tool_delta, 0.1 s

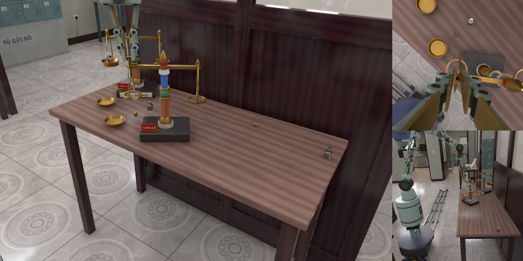R -217 296 1016, 0 99 12, 100 0 3, 15. Base. Camera 1365, 1 50 86, 100 -2 0

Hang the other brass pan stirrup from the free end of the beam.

R499500506500500500495 B500500500
